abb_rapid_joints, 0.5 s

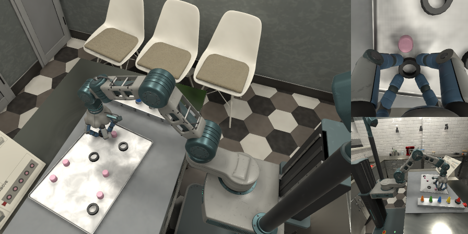R joints 5 -2 35 87 0 58 -47, 666 -42 33, 0 0 -100, 72 70 0, 39, tips 0 -29 158, 30 0 158, 0 29 158, -30 0 157. Torso joints 583. Base. Camera 228 496 993, 13 -59 -79, -96 -28 5
MoveAbsJ [5.4,-2.0,34.9,86.8,0.0,58.4,-47.5], vmax, fine, tool0;
g_MoveTo 39.1;
Set_thumb [0.0,-29.1,157.7];
Set_index [29.8,0.0,157.6];
Set_middle [0.0,29.1,158.1];
Set_ring [-29.7,0.0,157.4];
Set_torso [582.6];
Set_base [0.0,0.0,0.0];

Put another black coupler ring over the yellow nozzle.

MoveAbsJ [5.4,-2.0,34.1,86.3,0.0,59.6,-47.5], vmax, fine, tool0;
g_MoveTo 21.2;
Set_thumb [0.0,-19.9,154.3];
Set_index [16.3,0.0,152.8];
Set_middle [0.0,14.2,152.7];
Set_ring [-16.8,0.0,152.6];
Set_base [0.1,0.0,0.0];
